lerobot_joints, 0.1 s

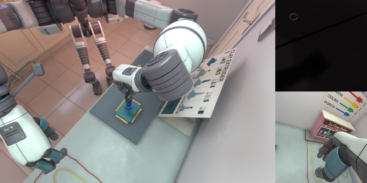R joints 152 46 -95 95 -96 74 -136, 841 -184 260, 0 0 -100, 99 12 0, 32, tips 21 32 153, 34 84 155, 9 85 155. L joints 138 29 -78 74 134 -110 -85, 731 80 244, 0 -1 -100, 83 56 0, 9, tips 24 -41 154, 35 -72 155, 10 -68 155. Torso joints 269. Camera 959 1 689, -42 22 -88, 36 93 6
{"right_j1.pos": 152.3, "right_j2.pos": 45.7, "right_j3.pos": -95.0, "right_j4.pos": 94.7, "right_j5.pos": -96.2, "right_j6.pos": 74.4, "right_j7.pos": -135.9, "right_grip.pos": 27, "right_thumb_x.pos": 21.0, "right_thumb_y.pos": 32.2, "right_thumb_z.pos": 153.2, "right_index_x.pos": 33.9, "right_index_y.pos": 84.1, "right_index_z.pos": 154.8, "right_middle_x.pos": 9.3, "right_middle_y.pos": 84.6, "right_middle_z.pos": 154.8, "left_j1.pos": 137.7, "left_j2.pos": 28.6, "left_j3.pos": -77.9, "left_j4.pos": 73.8, "left_j5.pos": 134.4, "left_j6.pos": -110.0, "left_j7.pos": -84.9, "left_grip.pos": 7, "left_thumb_x.pos": 23.7, "left_thumb_y.pos": -41.2, "left_thumb_z.pos": 153.6, "left_index_x.pos": 35.2, "left_index_y.pos": -72.4, "left_index_z.pos": 155.0, "left_middle_x.pos": 10.4, "left_middle_y.pos": -68.1, "left_middle_z.pos": 154.6, "t1.pos": 269.4}

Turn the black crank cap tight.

{"right_j1.pos": 152.3, "right_j2.pos": 45.7, "right_j3.pos": -95.0, "right_j4.pos": 94.7, "right_j5.pos": -96.2, "right_j6.pos": 74.4, "right_j7.pos": -135.9, "right_grip.pos": 27, "right_thumb_x.pos": 21.1, "right_thumb_y.pos": 32.1, "right_thumb_z.pos": 153.2, "right_index_x.pos": 33.8, "right_index_y.pos": 83.9, "right_index_z.pos": 154.8, "right_middle_x.pos": 9.2, "right_middle_y.pos": 83.9, "right_middle_z.pos": 154.8, "left_j1.pos": 137.7, "left_j2.pos": 28.6, "left_j3.pos": -77.9, "left_j4.pos": 73.8, "left_j5.pos": 134.4, "left_j6.pos": -110.0, "left_j7.pos": -84.9, "left_grip.pos": 18, "left_thumb_x.pos": 22.7, "left_thumb_y.pos": -34.2, "left_thumb_z.pos": 153.6, "left_index_x.pos": 35.1, "left_index_y.pos": -80.4, "left_index_z.pos": 155.0, "left_middle_x.pos": 10.4, "left_middle_y.pos": -79.1, "left_middle_z.pos": 154.6, "t1.pos": 269.4}
